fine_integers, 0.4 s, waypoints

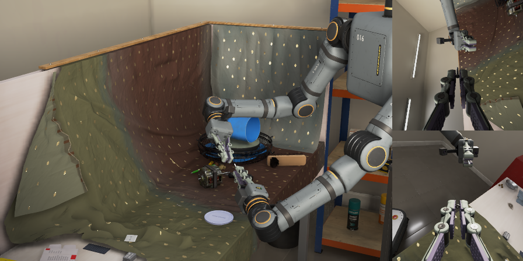R 500 -168 262, 11 89 -44, 96 2 29, 6. L 521 -9 269, -6 -97 24, 30 -25 -92, 6. Camera 1111 1415 906, -29 -90 -31, -95 31 -1
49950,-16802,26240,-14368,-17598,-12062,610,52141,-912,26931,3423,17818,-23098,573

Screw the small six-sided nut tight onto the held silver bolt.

51477,-9505,28840,-12655,-16225,-13209,5,52035,-1005,26947,3403,17896,-23102,0
